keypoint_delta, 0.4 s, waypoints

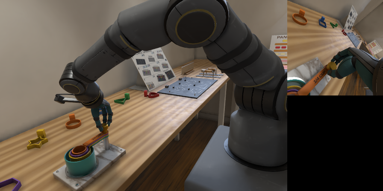R -155 285 545, -1 100 -1, 33 1 94, 23, tips 11 20 105, 20 56 105, 5 56 105. Base. Camera 1254, -2 33 94, 100 7 0

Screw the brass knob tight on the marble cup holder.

R498499497491502534516501473t504519495i498489497m500492497 B500500500
